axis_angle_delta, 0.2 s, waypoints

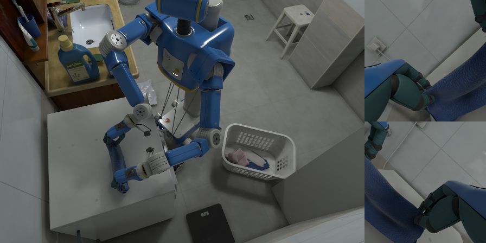R 632 142 951, 39 -9 -91, 87 -28 40, 5, tips 18 34 124, 22 55 125, 5 53 126. L 714 308 951, 36 -18 -92, -82 41 -40, 3, tips 14 -35 124, 22 -54 126, 2 -53 125. Base. Camera 738 655 1909, -38 -34 -86, -72 70 4

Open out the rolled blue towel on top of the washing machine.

right position: -2.4 -1.3 3.1; rotation: -0.81 -0.12 -0.57 2.1; gripper: 0.0; thumb: 0.1 3.1 -1.4; index: -0.2 -2.0 -0.9; middle: 0.0 -1.2 -0.6
left position: -2.4 -1.2 3.1; rotation: -0.64 -0.77 -0.03 1.1; gripper: 0.0; thumb: 0.5 -3.2 -1.4; index: -0.3 2.2 -1.1; middle: 0.3 1.2 -0.6
base: 0.0 0.0 0.0
